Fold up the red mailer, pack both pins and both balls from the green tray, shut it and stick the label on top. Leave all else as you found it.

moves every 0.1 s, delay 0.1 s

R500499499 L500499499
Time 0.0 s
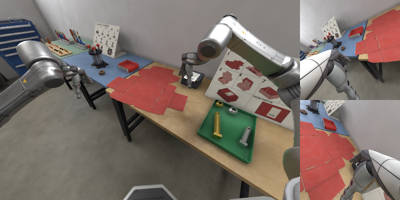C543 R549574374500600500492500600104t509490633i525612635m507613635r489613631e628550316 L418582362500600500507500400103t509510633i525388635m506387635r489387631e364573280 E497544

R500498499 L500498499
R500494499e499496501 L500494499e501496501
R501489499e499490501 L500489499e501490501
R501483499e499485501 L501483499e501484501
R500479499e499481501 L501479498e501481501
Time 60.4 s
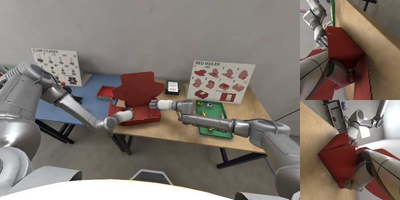C549 R514653369464570561407467482041t514525634i525585636m506580635r489573631e621598295 L461659358476561575403492475000t517459634i526446634m506446634r489447631e394559327 E506550

R500502500506501489500i500499500r500498500 Lt504468485
R500502500506502489500t501503500i500500501r500500499 Lt504468485
R501502501507502490500t501504500r500501500 Lt504468485
R501502500507501490500t501504500 Lt504468485
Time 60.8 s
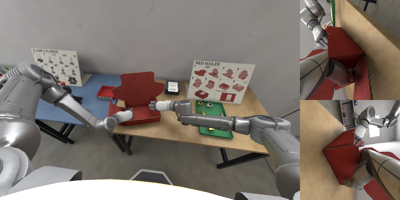C549 R514654369476568569403484482037t515530634i525587636m506580635r489571631e620596298 L461659357476561575403492475000t517459634i526446634m506446634r489447631e394559327 E506550

R501503500507501489500i500500499 Lt504468485
R500503500507501489500t500503500 Lt504468485
R500502500506501490500t501503500 Lt504468485
R500502500505501492500 Lt504468485
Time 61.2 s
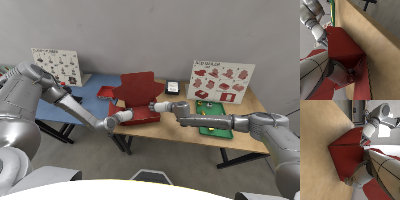C549 R515655370487563576402500482034t516534634i525588635m506581635r489572632e619593301 L461659357476561575403492475000t517459634i526446634m506446634r489447631e394559327 E506550

Rt500503500 Lt504468485
Rt500503500i500500501 Lt504468485
Lt504468485
Rt500503500 Lt504468485
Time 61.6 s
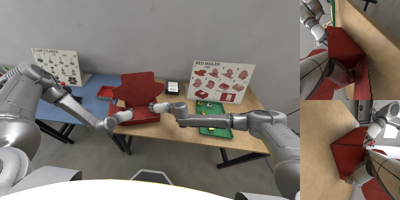C549 R515655370490561578402506483030t517539634i525590636m506581635r489572632e618592302 L461659358476562575403492475000t517459634i526446634m506446634r489447631e394559327 E506550

Rt500503500i500500499 Lt504468485
R500502500 Lt504468485
R500504500502500500500t500504499i500497500m500498500r500508500 Lt504468485
R500506500503500500500t501516494i499489500m500494499 Lt504468485
R500508499503500500500t503527487i499482498m500490497 Lt504468485
R501509499503500500500t503530485i499482498m500490497 Lt504468485
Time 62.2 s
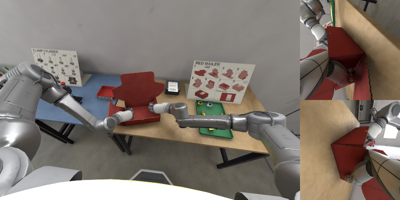C549 R515655370491560579402507484026t517541634i524587635m506579635r489579632e618594301 L461659358476561575403492475000t517459634i526446634m506446634r489447631e394559327 E506550

Rt504531485i499483497m500490497r500494499 Lt504468485
R500508499t503530486 Lt504468485
Rt503530486i499486497 Lt504468485
Rt503530486m500492498r500501500 Lt504468485
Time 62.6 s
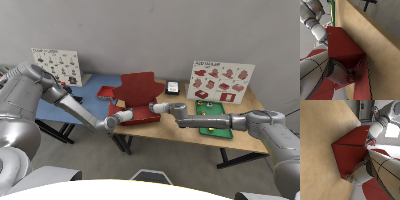C549 R516656371493561579401508485019t517543633i524581635m507575634r489574631e618593302 L462659358476562575403492475000t517459634i526446634m506446634r489447631e394560327 E506550

Rt503530486r500503500 Lt504468485
Rt503530486 Lt504468485
Rt503530486r500499500 Lt504468485
Rt503530486r500496499 Lt504468485
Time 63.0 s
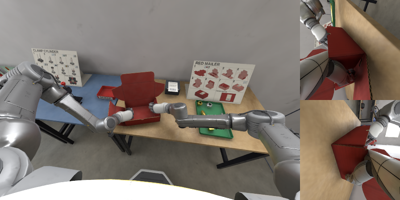C549 R516655371493561579401508485018t517543633i524580635m507575634r489577631e618593303 L461659358476562575403492475000t517459634i526446634m506446634r489447631e394559327 E506550

Rt503530485 Lt504468485
Rt503530485r500501500 Lt504468485
Rt503530485r500503501 Lt504468485
Rt503530485 Lt504468485
Rt503530485r500499500 Lt504468485
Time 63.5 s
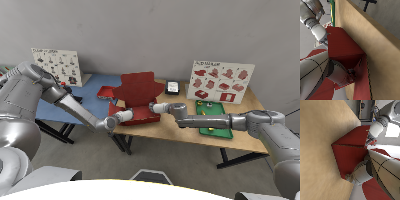C549 R516655371494561579401508486018t517543634i524580635m507575634r489576631e618593302 L461659358476562575403492475000t517459634i526446634m506446634r489447631e394559327 E506550

Rt503530485 Lt504468485
Rt503530485r500499500 Lt504468485
R499506499t503530485r500501500 Lt504468485
R499504499502497502500t503530485r500502500 Lt504468485
R499503500501497502500t503530485 Lt504468485
R499501500500498502500t503529486r500499500 Lt504468485
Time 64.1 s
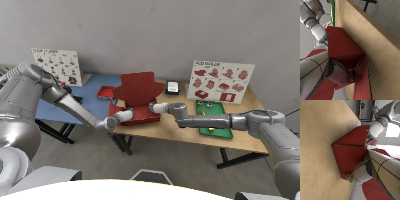C549 R516655371493561579401509485018t517543633i524580635m507575635r489576631e618592303 L461659358476562575403492475000t517459634i526446634m506446634r489447631e394559327 E506550

R499500500t503530485r500497500 Lt504468485
R499499500500498502500t503529486 Lt504468485
Rt503529486r500501500 Lt504468485
R498499499t503528486r500504500 Lt504468485
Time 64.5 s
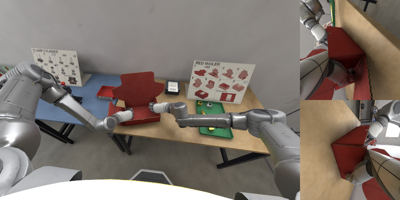C549 R516655370493562578401508485017t518544633i524580635m507575635r489573631e618592303 L461659357476562575403492475000t517459634i526446634m506446634r489447631e393559327 E506550

Rt503525488i499490498m499493498 Lt504468485
Rt503528486i499488498r500499500 Lt504468485
Ri501494501m500493501r500493501 Lt504468485
Ri502493501r499492500 Lt504468485
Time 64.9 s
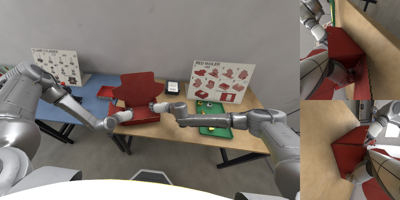C549 R516655370493562578402508485017t518544633i524580635m506575635r489576631e618592303 L461659357476562575403492475000t517459634i526446634m506446634r489447631e393559326 E506550

Rr499491500 Lt504468485
Rr500490498 Lt504468485
Rr500490498 Lt504468485
Rr501490497 Lt504468485
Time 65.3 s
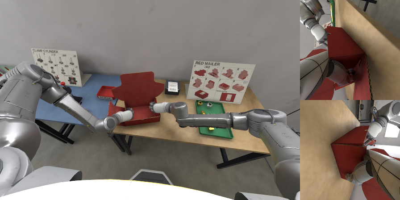C549 R516655370492562578402507484016t518544633i527578636m507574637r488567631e618592302 L461659357476562575403492475000t517459634i526446634m506446634r489447631e393559327 E506550

Ri500494500 Lt504468485
R498500499500499501500 Lt504468485
Lt504468485
Lt504468485
Lt504468485
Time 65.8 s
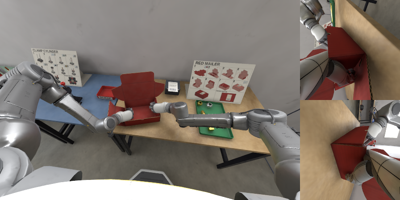C549 R516655370492562578402507484015t517544633i527578637m507573637r489566631e618592302 L461659357476562575403492475000t517459634i526446634m506446634r489447631e393559327 E506550

Lt504468485
Lt504468485
Rt504520491i500496499m500496499r500494498 Lt504468485
Rt501506498i500499500m500499500r500498499 Lt504468485
Rt500499500i500501500m500501500r500501500 Lt504468485
Lt504468485
Ri500501500m500501500r500501500 Lt504468485
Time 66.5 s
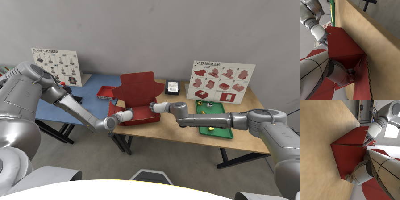C549 R515655370491562578402507483020t517541634i527579637m507574637r488567631e618592302 L461659357476562575403492475000t517459634i526446634m506446634r489447631e393559327 E506550

Rt500501499i500501500m500501500r500501500 Lt504468485
Rt500499500i500503500m500504500r500504500 Lt504468485
Rt499491499i499505499m500507499r500507500 Lt504468485
Rt497482499i498506498m499509498r500509500 Lt504468485
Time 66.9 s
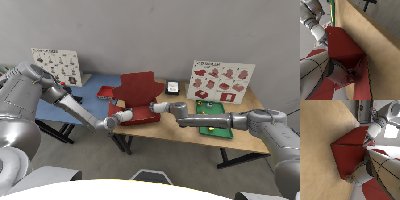C549 R515655370491562578402506483026t517538634i527583637m507578637r488571631e618592302 L461659357476562575403492475000t517459634i526446634m506446634r489447631e394559327 E506550

Rt497481500i498505498r500509500 Lt504468485
Rt498489500i498503498m499502499 Lt504468485
Ri499500499m500498500 Lt504468485
Rm500497500 Lt504468485
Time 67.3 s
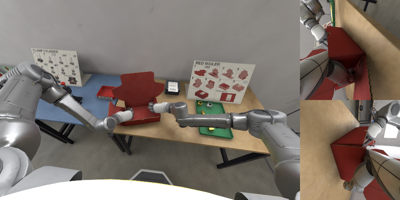C549 R515655370491562578402506483048t514522634i524588634m506583635r488580631e618592302 L461659357476562575403492475000t517459634i526446634m506446634r489447631e394559327 E506550

R500500500i500497500m500497500 Lt504468485
Lt504468485
Ri500496500 Lt504468485
Rt500500501i500496501 Lt504468485
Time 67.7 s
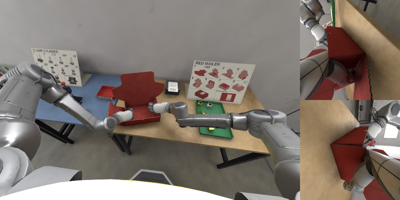C549 R515655370491562578402506483046t514522634i524587634m506581635r488580631e618592302 L461659357476562575403492475000t517459634i526446634m506446634r489447631e394559327 E506550

Ri501496501 Lt504468485
Ri501496501 Lt504468485
Ri501496500 Lt504468485
R500500500499500500500 Lt504468485
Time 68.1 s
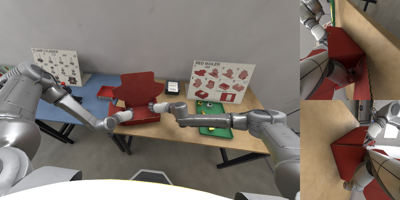C549 R515655370491562578402506483045t514521634i525585636m506580635r488580631e618592302 L461659357476562575403492475000t517459634i526446634m506446634r489447631e394559327 E506550

R500501500492500499500 Lt504468485
R500502500485501497500 Lt504468485
R499503500482501497500 Lt504468485
R499503499481501497500 Lt504468485
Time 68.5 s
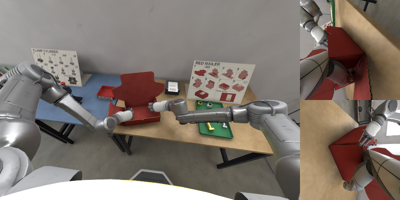C549 R515657370493574567402506483044t514522634i525584635m506580635r488580631e615580311 L461659357476562575403492475000t517459634i526446634m506446634r489447631e394559327 E506550

R500503499480501496500i500498500 Lt504468485
R500503500480501496500 Lt504468485
R500503500480501496500 Lt504468485
R501502500482502497500i499499500 Lt504468485
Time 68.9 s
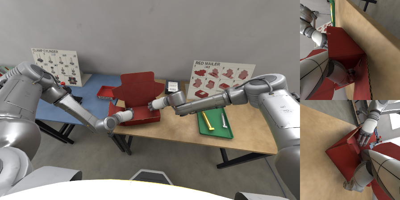C549 R515659369498590544402506482044t514521634i525583635m506581635r488580631e604560323 L461659357476562575403492475000t517459634i526446634m506446634r489447631e394559326 E506550

R501501500489502498500m500499500 Lt504468485
Lt504468485
R501500499499500499500i501500500 Lt504468485
Lt504468485
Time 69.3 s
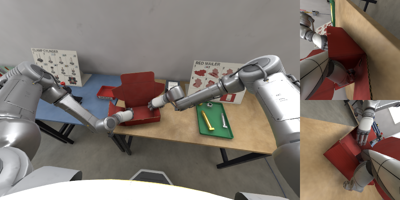C549 R515659368500594535402506484044t514521634i524583635m506581635r488580631e598552327 L461659357476562575403492475000t517459634i526446634m506446634r489447631e394559326 E506550

Ri501500500m501497501 Lt504468485
Rt500503500m500499500r500498500 Lt504468485
Rt501506500m501500500r500495500 Lt504468485
Rm500500499r500495500 Lt504468485
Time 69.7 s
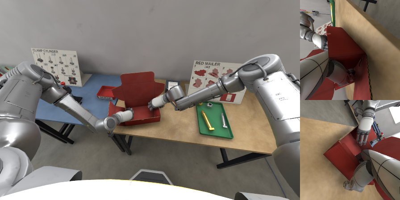C549 R516659368500594535402506484042t514524635i525584635m506581636r488578631e598552327 L462659357476562575403492475000t517459634i526446634m506446634r489447631e394559326 E506550

Rt501505500r500495500 Lt504468485
Rt501505500r500500499 Lt504468485
Rt501505500 Lt504468485
Rt501504500 Lt504468485
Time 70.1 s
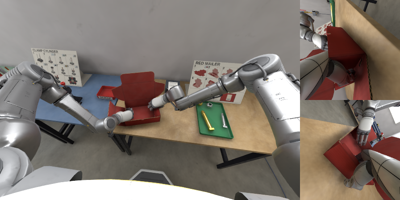C549 R516659368500594535402506483036t515530634i525584635m507582635r488578631e598552327 L462659357476562575403492475000t517459634i526446634m506446634r489447631e394559326 E506550

Rt501504500m500500501 Lt504468485
Rt501504500m500500501r500501500 Lt504468485
Rt501504500m500499500 Lt504468485
Rt501504500m500500499 Lt504468485
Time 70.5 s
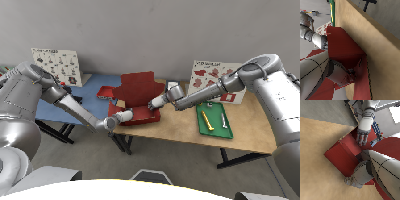C549 R516659368500594535402506483032t516535634i525584635m507582636r488579631e598552327 L461659357476562575403492475000t517459634i526446634m506446634r489447631e394559326 E506550

Rt501504500 Lt504468485
Lt504468485
Rt501503500 Lt504468485
Rt501503500 Lt504468485
Lt504468485
Rt500506498i500495500m500498500 Lt504468485
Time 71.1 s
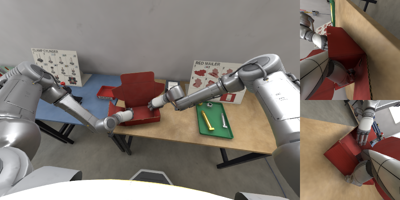C549 R516659368500594535402506484027t517540635i525584635m507583635r488579631e598552327 L461659357476562575403492475000t517459634i526446634m506446634r489447631e394559326 E506550

Rt502518492i499488498m500494499r500498500 Lt504468485
Rt503529486i499481496m500490498r500496500 Lt504468485
Rt503530485i499481495 Lt504468485
R499500499t503528486i499483496m500492498r500496499 Lt504468485
Rt502527487i499485497r500496499 Lt504468485
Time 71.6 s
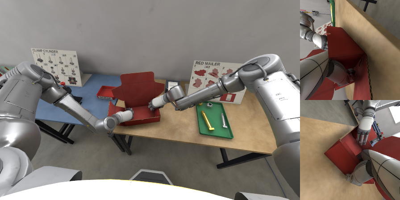C549 R516659369501594535402507484016t518545632i524578634m507577634r488575631e598552327 L461659357476562575403492475000t517459634i526446634m506446634r489447631e393559326 E506550

Rt502526487 Lt504468485
Rt502526487 Lt504468485
Rt502527487r500499500 Lt504468485
Rt502527487 Lt504468485
R498499498t502527487 Lt504468485
R500500499t502526487 Lt504468485
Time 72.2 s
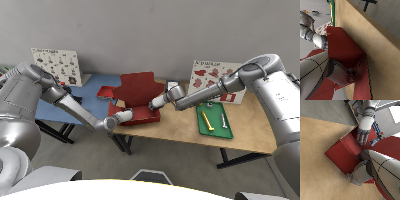C549 R516659369500594534402507484015t518545633i524577635m507576634r488574631e598552327 L461659357476562575403492475000t517459634i526446634m506446634r489447631e393559326 E506550

R500500499t501526487 Lt504468485
R501499499t501526487i499485496m499494498r501496499 Lt504468485
R502499499t501526487 Lt504468485
R502499499t501525488m499493498 Lt504468485
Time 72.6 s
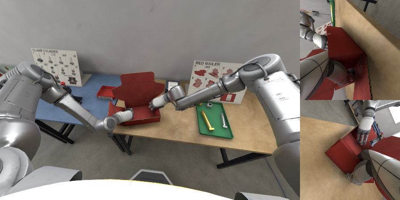C549 R517659369500594534402506483013t518547632i524577635m507576634r489574631e599552327 L461659357476562575403492475000t517459634i526446634m506446634r489447631e394559326 E506550

Rt499516493i500489498m500496499r500497500 Lt504468485
R501500500t499515493 Lt504468485
Rt499518491i499488497m500495498r500496499 Lt504468485
Rt498514494i499490498m500496499r500498499 Lt504468485
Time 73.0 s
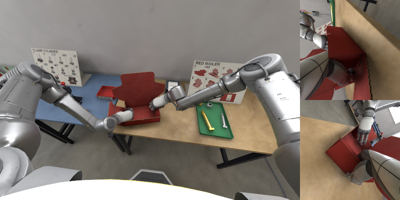C549 R517659369500594534402506483012t518548632i524577635m507576634r489574631e599552327 L462659357476562575403492476000t517459634i526446634m506446634r489447631e394559326 E506550

Rt499518492i499488497m500495498 Lt504468485
R502499499t499521490i499486497m500494498r500496499 Lt504468485
R503500499t499523489i499485496m500493498r500495499 Lt504468485
R504500499t499522489i499484496 Lt504468485
R504500499t499522490m499492498 Lt504468485
R504500499t498520490i499483496r500494498 Lt504468485
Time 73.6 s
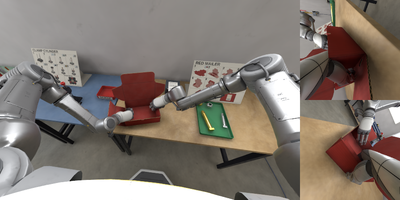C549 R518659368500594534402506483010t519550632i525576635m507576634r489574631e600552326 L462659357476562575403492476000t517459634i526446634m506446634r489447631e394559326 E506550

R505500500t498520490 Lt504468485
R505499500t498519491m500492497 Lt504468485
R505500500501501499500t498519491m500492497 Lt504468485
R505500500t497518491 Lt504468485
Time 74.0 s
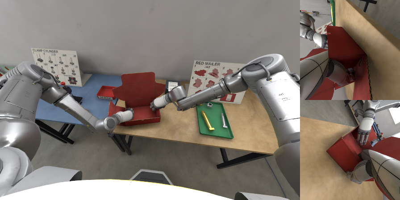C549 R519659368500594534402506483007t519552631i525576635m507575634r489573631e601552326 L462659357476562575403492476000t517459634i526446634m506446634r489446631e394559326 E506550

Rt497518491i498483495m500491497 Lt504468485
Rt497517491 Lt504468485
Rt496517492 Lt504468485
Rt496517492 Lt504468485
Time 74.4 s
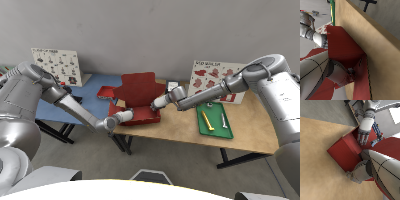C549 R519659368500594535402506483006t519552631i525575634m507575634r489573631e601552326 L462659357476562575403492476000t517459634i526446634m506446634r489446631e394559327 E506550

R503500500502501500500t496516492 Lt504468485
R502500498509501501500t496516492m499491497r500494498 Lt504468485
R503500496516500502500t495516492 Lt504468485
R503500496520500503500t495517491i499484496 Lt504468485
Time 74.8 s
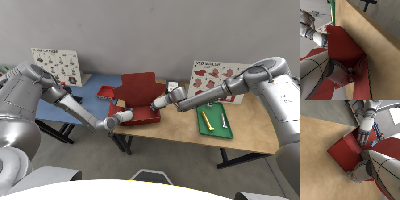C549 R519659368499591541402506484006t519552632i524574634m507574634r489573630e609561321 L462659357476562575403492476000t517459634i526446634m506446634r489446631e394559326 E506550

R503500496521500503500t495518491 Lt504468485
R502500496521500503500t495518491i499485496 Lt504468485
R502499498521500503500t495519491 Lt504468485
R502498500519500502500t495520490 Lt504468485
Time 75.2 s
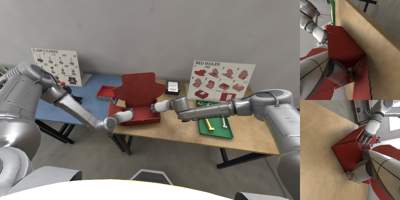C549 R519659367496577563401506486004t519551632i525572634m507571634r489570630e618582308 L462659357476561575403492476000t517459634i526446634m506445634r489446631e394560326 E506550

R502498501518499502500t495521490 Lt504468485
R501499503518497503500t503526486i498487496m500495499r499499501 Lt504468485
R501499503518497503500t503526486 Lt504468485
R502501502515497503500t503526486 Lt504468485
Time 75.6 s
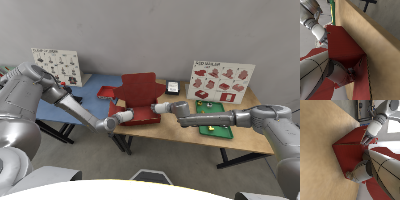C549 R519656368496568574401507488004t519551632i526571634m507571634r489570630e620590303 L462659357476561576403492476000t517459634i526446634m506445634r489446631e394560327 E506550

Rt503526486r500497499 Lt504468485
Rt503525486 Lt504468485
Rt503525487 Lt504468485
Rt503525487 Lt502477490i496510495m500505497r500503499
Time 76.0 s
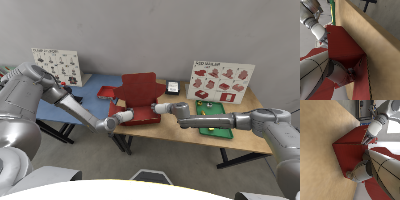C549 R520656368497566575401508489004t519552632i526572634m507572634r489571631e621590303 L462659358476561576403492476000t517459634i526446634m506445634r489446631e394560327 E506550

Rt503525487 L496508499t501493498i499503499m500502499r500501500e497510496
Rt503525486 L497506499t500501500i501500500m500499500r500499500e494511494
Rt503525486 L498505499i501499500e493512493
Rt503525486 L498504499t500500499i501498500m500499500r500499500e493510493
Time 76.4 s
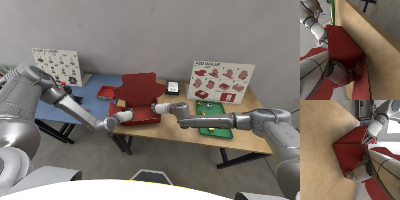C549 R520656368497566575401508489003t519552632i526572634m507572634r489571631e621590302 L462659357476561576403492476000t517462634i526445634m506445634r488445631e392561325 E506550

Rt503525486 L498503499m500499500r500499500e494508494
Rt503525486 L499498498500501500500t500502499i501496500m500496500r500496500e491503493
Rt503525486 L500486494493502499500t499505500i501490500m500490500r500491500e480489487
R501504503t503525486 L501473490486504497500t498510501i501484501m500487501r500489500e471473481
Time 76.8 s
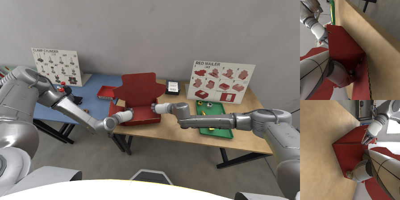C549 R520655368496565576401508488003t519552632i526572634m507572634r489571630e621590301 L461657356476562575403492476004t516463633i526443634m506442634r488443631e387560321 E506550

Rt503525486 L501465486482505496500t498512501i499482501m500486501r500486500e471464479
Rt503525486i498485496 L500463487482505495500t498511500i498487501m500488501e474461479
Rt503525486r500498500 L495464493482504495500t498510499i498490500m501488500r500489500e479459479
Rt503525486 L488465502482503494500t499509499i499492500m501489500r500488500
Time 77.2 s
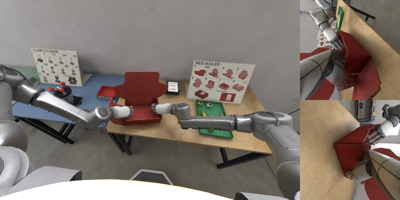C549 R520655368493563577401506486004t519552632i525573634m507572634r489570630e622592300 L461644351484579559402492484034t514475634i525423635m506426635r488428631e376544313 E506550

Rt503525486 L478466512482501493500t499506500r500489500
Rt503525486r500497499 L468468517484500492500t500503500
Rt503525486 L460474512489499492500
Rt503525486 L455482503495500493500
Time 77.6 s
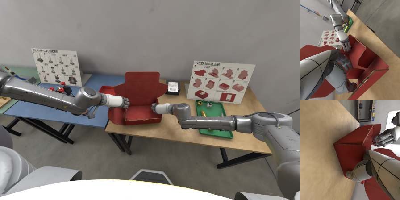C549 R520656368493563577401506486004t519552632i525573634m507572634r488569631e622593299 L451631354494592540401499487049t513482634i525417635m507416635r488416631e367531299 E506550

Rt503525486 L451491497499500493500
Rt503525486 L449497495500500492500
Rt503525486 L447502494501499491500
Rt503525486 L453507496502500491500e486513463
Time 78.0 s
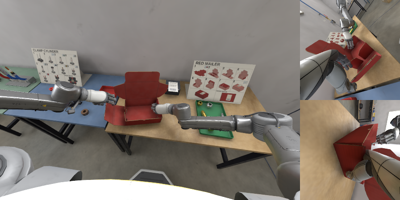C549 R520655368493563577401506486004t519552632i525573634m507572634r488569631e622593299 L432628353504592538401510487049t513482633i525417635m507416635r488416631e356536276 E506550

Rt502525486 L475522501503500490500e492527482
Rt502525486 L499536507505499489500
Rt502525486 L509545508505498489500
Rt502525486 L512540508505498488500
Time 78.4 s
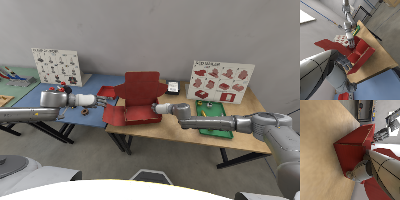C549 R520655368493563577401506486004t519552632i525573634m507572634r488569631e622593300 L424638353518589542404526488049t513482634i525416635m507416635r488416631e354551272 E506550

Rt503525486 L516522506504498486500
Rt503525486 L521504503503499485500
Rt503525486 L523494502503499484500
Rt503525486 L524493503503499484500
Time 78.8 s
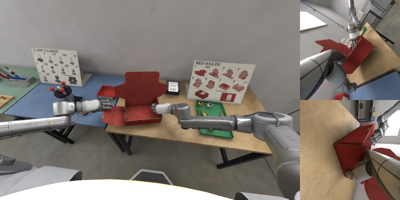C549 R520655368493563577401506486004t519552632i525573634m507572634r488569631e622593300 L432644356535581547412545488049t513482634i525416635m507416635r488416631e356567270 E506550

Rt503525486 L526494503502500487500
Rt503525486 L529495503501500489500
Rt503525486 L530497504501500492500
Rt503525486 L530499503501500494500
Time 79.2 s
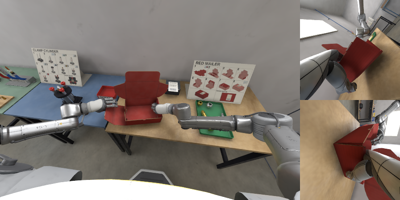C549 R520655368493563577401506486004t519552632i525573634m507572634r488569630e622593299 L443642357549572549422561489049t513482634i525417635m507416635r488416631e358577270 E506550

Rt503525486 L531501503501500495500
Rt503525486 L530503503
Rt503526486 L529504503502499503500t501495500
Rt503527485i498488496 L528505503502498508500t501493500
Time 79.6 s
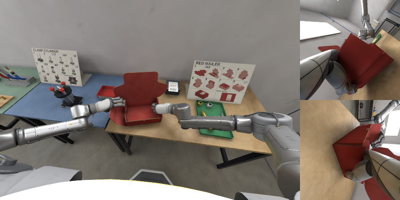C549 R520655369495563578401507487004t519550633i525570634m507571634r488569631e622592300 L455643359553569549425565489055t512488634i525417635m507416635r488416631e363586272 E506550

Rt503527485i498488496 L525506501502498512500t501491500
Rt503527485 L523511500504497513500t502485500
Rt503527485 L517516500507497507500t503479500
Rt503528485 L511520499508497501500t504474500
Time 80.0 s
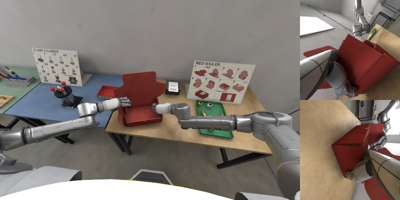C549 R521656369496563577401508488004t518550633i525570634m507570634r488569631e622592300 L462644361537577552415550486066t511499633i525417635m507416635r488416631e365590274 E506550

Rt503528485 L507524498510497496500t505469499
Rt503528485 L507526497511498492500t506465499
Rt503530484 L509521498511499492500t506462498
Rt504532484 Lt507458497
